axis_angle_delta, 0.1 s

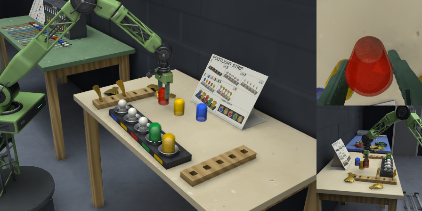R 915 130 93, 0 0 -100, -65 76 0, 56. Base. Camera 1223 -1720 959, -16 88 -44, 98 18 0

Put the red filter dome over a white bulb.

position: -1.0 -5.9 2.1; rotation: -0.01 0.07 -1.00 3.0; gripper: 5.3
base: 0.0 0.0 0.0
